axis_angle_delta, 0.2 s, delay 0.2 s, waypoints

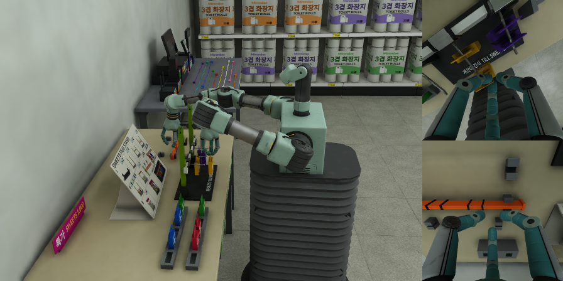R 682 -348 74, 11 0 -99, 45 89 5, 32, tips 0 -24 147, 20 12 147, -21 12 146. L 425 -106 158, 0 -12 -99, 6 -99 12, 6, tips 0 16 147, 8 -5 147, -7 -5 147. Base. Camera 118 1583 1052, 16 -89 -44, -99 -16 -3

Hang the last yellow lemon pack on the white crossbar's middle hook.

right position: 0.0 0.1 0.1; rotation: -1.00 0.04 0.07 0.1; gripper: 3.2; thumb: 0.0 0.0 0.0; index: 0.0 0.0 0.0; middle: 0.0 0.0 0.0
left position: 0.0 0.2 0.0; rotation: -0.76 -0.65 -0.04 0.5; gripper: 0.2; index: -0.4 0.0 -0.2; middle: 0.3 0.2 -0.1
base: 0.0 0.0 0.0
